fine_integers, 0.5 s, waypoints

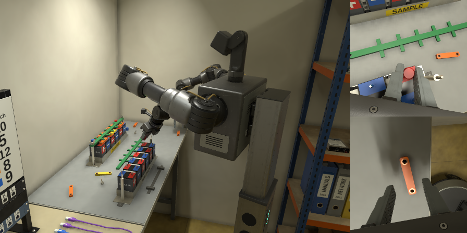R 553 -450 59, 0 0 -100, -88 -47 0, 44. L 515 -6 148, 58 -10 -81, -18 -98 0, 17. Base. Camera -294 1071 749, 47 -82 -33, -86 -52 5
55327,-45020,5884,-26923,16120,47,4391,51498,-596,14826,29280,-2652,9469,1706,0,0,0

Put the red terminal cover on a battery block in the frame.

55333,-45036,5853,-26922,16119,52,4391,51497,-624,14396,29229,-2545,9739,1214,6,0,-1
